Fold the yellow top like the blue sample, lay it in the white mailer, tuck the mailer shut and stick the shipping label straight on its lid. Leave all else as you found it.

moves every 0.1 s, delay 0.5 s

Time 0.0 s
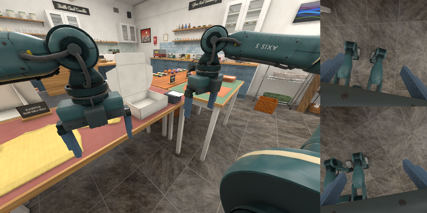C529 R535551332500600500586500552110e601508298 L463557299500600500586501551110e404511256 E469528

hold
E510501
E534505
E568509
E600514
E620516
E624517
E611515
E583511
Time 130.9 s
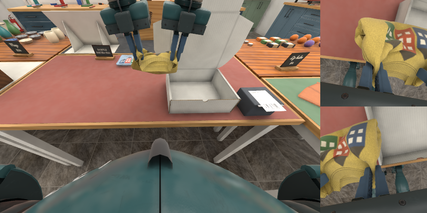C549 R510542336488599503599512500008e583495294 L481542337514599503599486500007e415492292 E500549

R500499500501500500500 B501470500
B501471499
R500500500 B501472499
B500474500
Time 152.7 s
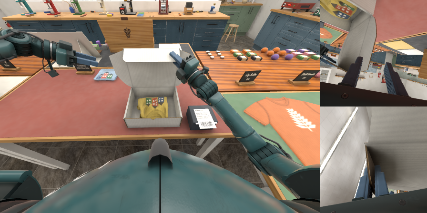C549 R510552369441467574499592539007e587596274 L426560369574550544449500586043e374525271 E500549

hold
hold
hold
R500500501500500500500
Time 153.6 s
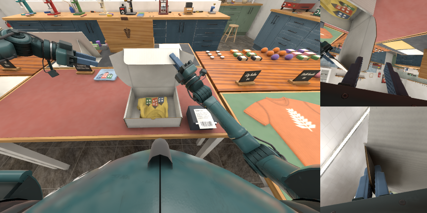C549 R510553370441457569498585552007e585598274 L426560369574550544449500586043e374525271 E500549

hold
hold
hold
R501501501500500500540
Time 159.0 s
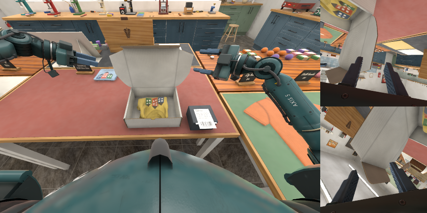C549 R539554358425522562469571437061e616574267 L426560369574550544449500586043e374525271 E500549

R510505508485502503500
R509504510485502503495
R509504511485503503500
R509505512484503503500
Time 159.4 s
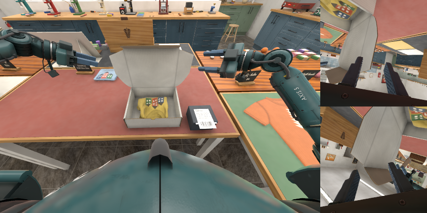C549 R543555359424530557464553423055e617571268 L426560369574550544449500586043e374525271 E500549

R509506513485503503500
R508506514485503502495
R507505513487504502500
R506504511489503501500
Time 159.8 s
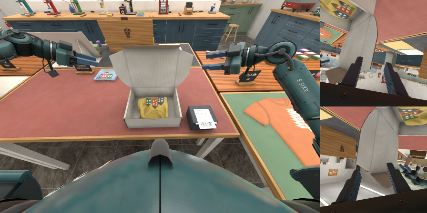C549 R548557362423538551460533414050e615569273 L426560369574550544449500586043e374525271 E500549

R504504508492502501500
R503502506495502501500
hold
hold
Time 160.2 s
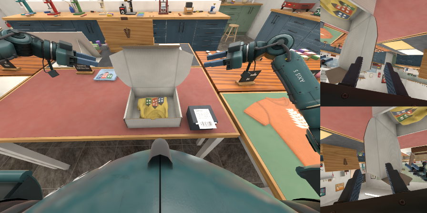C549 R551559368423546545455511411045e612566279 L426560369574550544449500586043e374525271 E500549

hold
R494503502 L504503502501500499500
R488505504500501501500 L509506504501500498500
R485508506500501502500 L513508506501500498500
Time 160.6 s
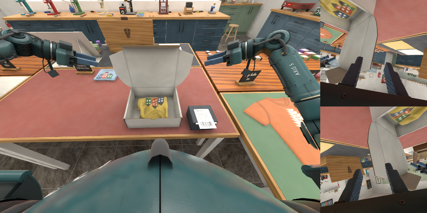C549 R553560371424550542452500412045e611564281 L426560369574550544449500586043e374525271 E500549

R485510508501500502500 L515509508501500498500
R484511509501500502500 L517511510501500498500
R482511510501500502500 L518511511501500498500
R482510510501500502500 L518511511502500498500
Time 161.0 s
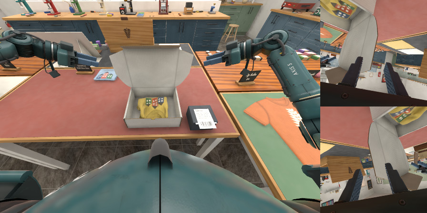C549 R550561372424549543451500413045e610565282 L427562370575549545449500586043e374526272 E500549

R483509510501500502500 L517510511502500498500
R484507509501500502500 L516507510501500498500
R486505509501501502500 L514505508501499498500
R489503506 L511502506
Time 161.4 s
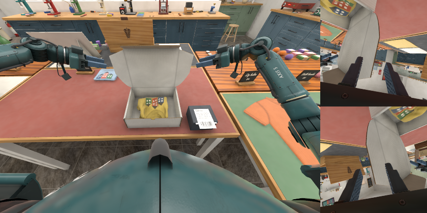C549 R543566376423546543451500413045e606568285 L435566373576546545449500586043e376528277 E500549

R492501503501500501492 L507501503500500499494
R495500500501501500500 L505500500500499499500
R496500496500502500484 L504500496500498500488
R497500493500503500500 L503499494500497500500
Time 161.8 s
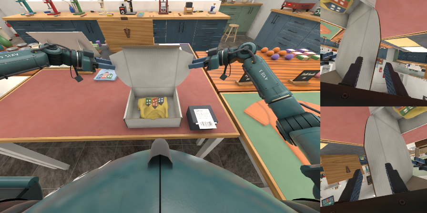C549 R536569380421544544451500413045e601570288 L441569378578543546449500586043e380531282 E500549

R498500493500504500492 L503499493500496500492
R496501493499505500500 L504500493500495500500
R495500492500505500493 L505500493500495500493
R495500492500505500500 L505501493500495500500
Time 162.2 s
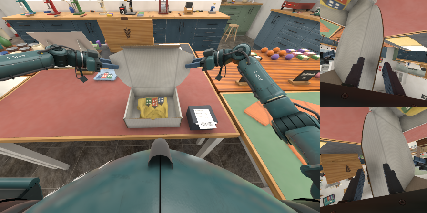C549 R533570380422543545450500414029e600571288 L444569378577542548447500585029e380531282 E500549

R494501492500506500492 L506501492500494500492
R493501493500506500500 L507500493500494500500
R495502495499507500500 L505501495500493500500
R495502496499508500500 L505501496500492500500
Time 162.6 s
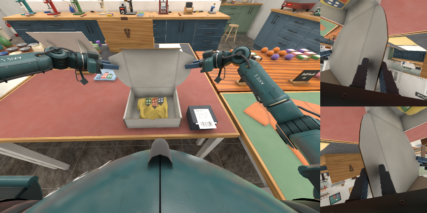C549 R532569377425543551444500417016e603572285 L445569375574542553442500581016e377529278 E500549

hold
hold
hold
R500500500500500500505 L500500500500500500505
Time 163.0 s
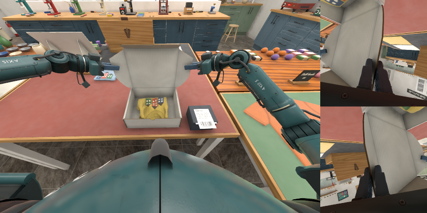C549 R531569374431543558436501423007e606572282 L447569372568542560434500575007e376526276 E500549

hold
hold
R499500500500500500497 L501500500500500500497
hold
R500500500500500500497 L500500501500500500497
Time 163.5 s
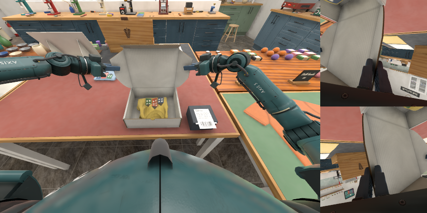C549 R530569373433543561433500426007e606573282 L448569371566542563431500572007e376524275 E500549

hold
hold
hold
hold
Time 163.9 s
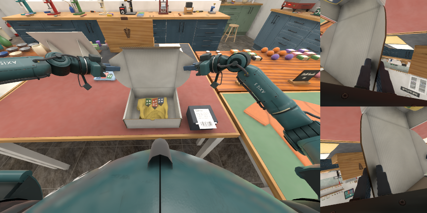C549 R530569373433543561433501426010e606573282 L448569371566542563431500572010e376524275 E500549

R499500500500502501500 L500501500500497500500
R498500498500505501500 L501500500499495500500
R497501497500508501500 L503501499499492500500
R496501497500510500500 L504501498500489500500
R496501497499510500497 L504501497500490500500
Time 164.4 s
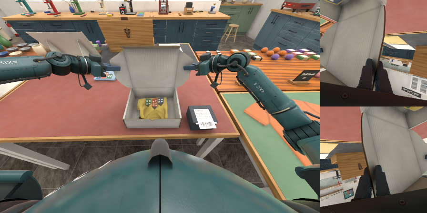C549 R530569373433543561433501426009e606573282 L448569371566542562432500573008e376524275 E500549

R496501498499509500500 L504500498500491500505
R498502499500507500500 L503499499500493499500e507485502
R500502500500504500504 L502499500501496500500
L502500500500499500496
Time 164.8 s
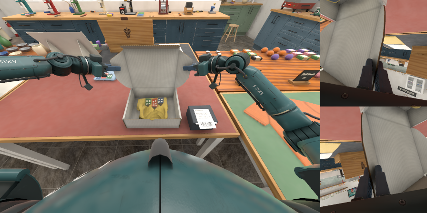C549 R529569372438542566427500431009e606574281 L449569371561542567426500567007e378518275 E500549

L502499500500500500500
hold
hold
R500500500 L500500500500500500500
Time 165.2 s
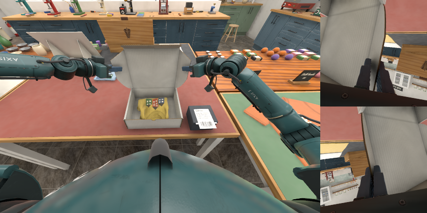C549 R528569371446542572420500440005e605575281 L449569370553541574418501558012e381511276 E500549

hold
hold
hold
hold
R499500499500505500500 L501500499500495500500e502497501
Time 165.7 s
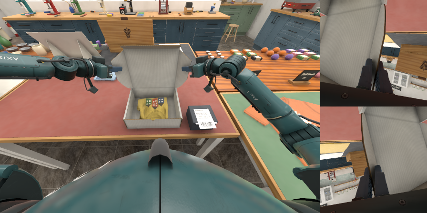C549 R528569371446542573420500440007e605575281 L450569370553542574418500558008e381511276 E500549

R498501497500509500500 L502500498500490500500e505494503
R496501496500512500500 L503500497500487500500e507490504
R495501497500514500500 L504500497500486500500e509493507
R495501497500514500500 L505500498500485500500e508496509
R495501497500514500500 L505501498500486500500e508500511
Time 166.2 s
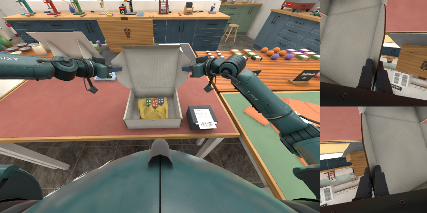C549 R528569371448543574418500442007e604576281 L450569369551542575417500556008e381511276 E500549

R495501498500513500500 L505501497500487500500e507503511
R494501498500512500500 L505500497500488500500e507505511
R493500498499510500500e498486513 L505500498500490499500e507505511
R496501499499508500505e514466516 L505500499500493499505e506504509
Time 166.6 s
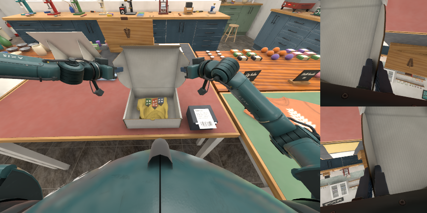C549 R526569370463542583409500459007e599580282 L451569368534542584407500538008e384508279 E500549

R498502500500505500500e514469512 L506501499500496500500e504505507
R496503498500502500507e506483507 L507501499499499500508e502506505
R492502498e501489506 L508501499e502506505
R491501498499499500505e500489506 L509501499500500500505e502506505
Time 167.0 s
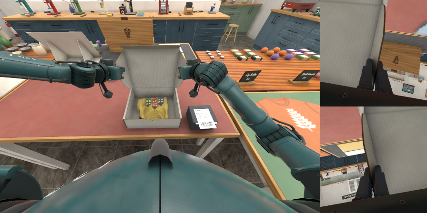C549 R524569369478542588403500475007e594581286 L453569367519542589402500521007e387510283 E500549

R491500498e499489507 L510501498e503506506
R491500499500500500506e498489507 L510501498500500500506e503506506
R490500499e497489508 L511500499e504505506
R489500499500500500504e496490508 L512500499500501499504e504505506
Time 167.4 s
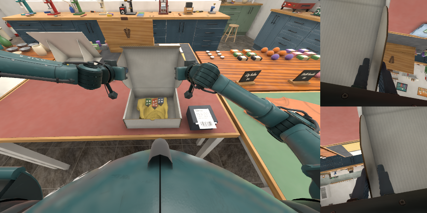C549 R522570368482542589402500480018e597571290 L455570367516543589402500517018e388512286 E500549

R489500499e496491507 L512500500
R490500500e496493506 L510500500
R492500500e497496504 L508500500
R494500499e498498502 L506500500
